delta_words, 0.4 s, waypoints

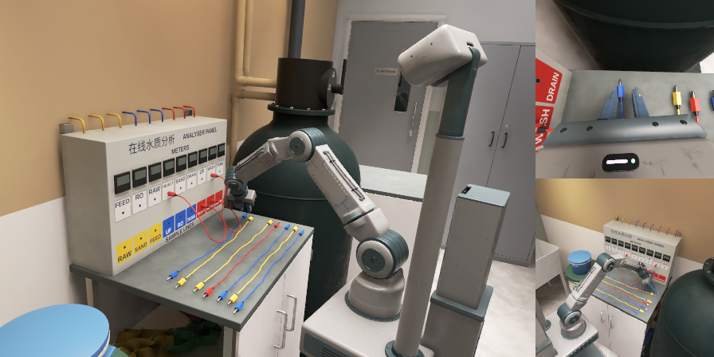R -55 555 1444, 18 76 62, 96 -1 -27, 25. Base. Camera 605, 2 28 96, 100 -7 0

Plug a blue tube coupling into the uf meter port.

R left 5 down 34 away 18 tipaway 0 B500500500
